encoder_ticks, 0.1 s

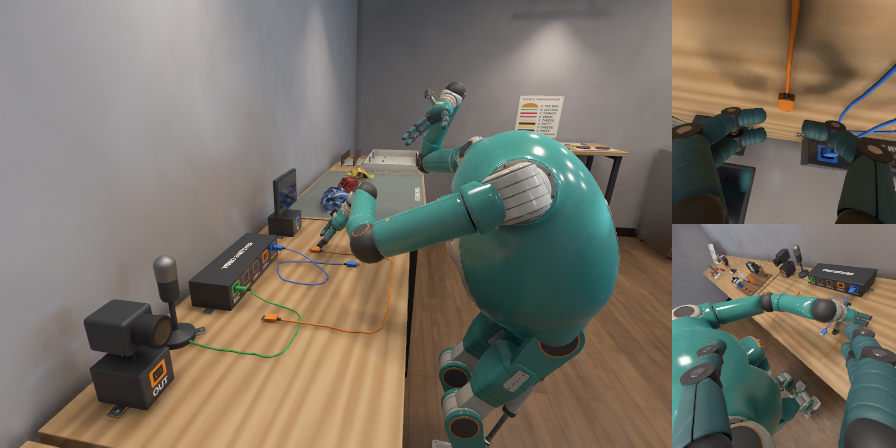R joints 52 68 57 143 -45 96 -38, 231 -211 399, 40 77 -50, 71 -60 -37, 126, tips 0 -75 146, 12 74 147, -12 74 147. L joints 82 11 -61 88 -158 90 172, 543 -129 43, 63 -10 -77, 3 99 -10, 34, tips 0 26 130, 12 -25 131, -12 -25 131. Torso joints 431. Base. Camera 269 982 518, 19 -92 -34, -98 -20 0
2642,2822,2701,3671,1531,3140,1619,126,0,-75,146,12,74,147,-12,74,147,2987,2171,1350,3047,250,3072,4007,34,0,26,130,12,-25,131,-12,-25,131,431,0,0,2048

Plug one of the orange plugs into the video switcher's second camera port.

2642,2821,2701,3670,1531,3140,1618,126,0,-75,146,12,74,147,-12,74,147,2988,2165,1366,3010,291,3056,3976,34,0,26,129,12,-25,130,-12,-25,131,431,0,0,2048
